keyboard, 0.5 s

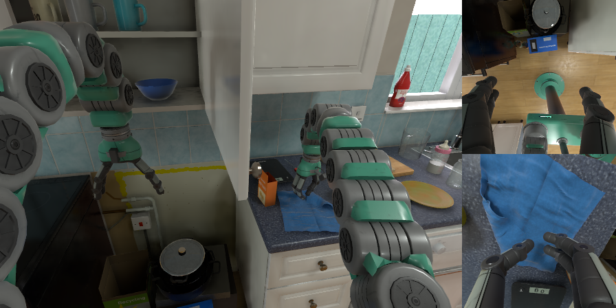R 277 548 746, -1 100 1, -90 0 -43, 14, tips 0 -16 145, 12 15 147, -12 15 146. L -255 360 501, 0 100 0, 100 0 7, 126, tips 0 75 145, 12 -74 147, -12 -74 147. Camera 1521, 0 46 89, 100 0 0

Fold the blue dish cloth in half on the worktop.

R> a4 f34 w6 i3 q5 j1
